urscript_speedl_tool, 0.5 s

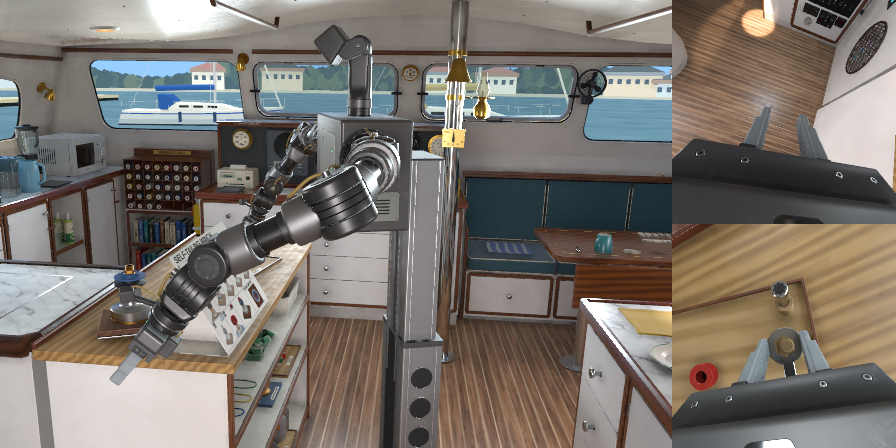R -367 627 2352, -47 87 17, 35 0 94, 43. L -379 516 1009, -64 77 -1, -1 0 100, 37. Camera 707, 0 23 97, 100 -1 0

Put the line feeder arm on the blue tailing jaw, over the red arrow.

speedl(in_tool([0.009, 0.000, -0.017, 0.00, 0.00, 0.00]), a=5) # right
rq_move(181) # right
speedl(in_tool([0.000, 0.000, 0.000, 0.00, 0.00, 0.00]), a=5) # left
rq_move(169) # left
